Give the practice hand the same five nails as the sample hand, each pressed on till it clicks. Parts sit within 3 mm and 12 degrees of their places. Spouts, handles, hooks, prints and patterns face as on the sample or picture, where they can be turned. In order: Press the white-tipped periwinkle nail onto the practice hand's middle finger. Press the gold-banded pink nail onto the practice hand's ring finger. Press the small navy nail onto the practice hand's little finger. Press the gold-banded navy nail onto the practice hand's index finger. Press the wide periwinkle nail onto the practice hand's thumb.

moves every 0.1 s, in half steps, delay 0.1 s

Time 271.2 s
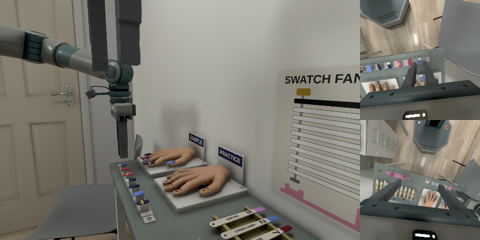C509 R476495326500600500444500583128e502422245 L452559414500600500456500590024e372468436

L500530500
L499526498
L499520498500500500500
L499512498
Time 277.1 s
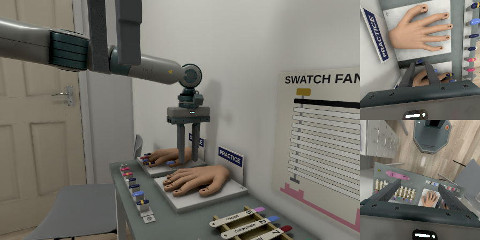C509 R476495325500600500444500583128e502422245 L505561411499600500409499458035e423477397

hold
L496498498499498498500
hold
hold
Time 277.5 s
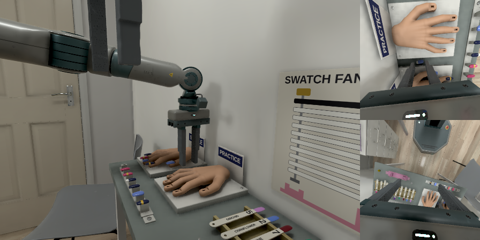C509 R476495325500600500444500583128e502422245 L506564412500600500415500448035e423478397

hold
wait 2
L493496500
hold
hold
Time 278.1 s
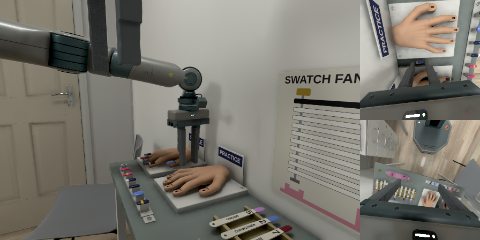C509 R476495325500600500444500583128e502422245 L505564412500600500415500448035e423478397

hold
L496498498
hold
L498506497
L499518496
L499530496
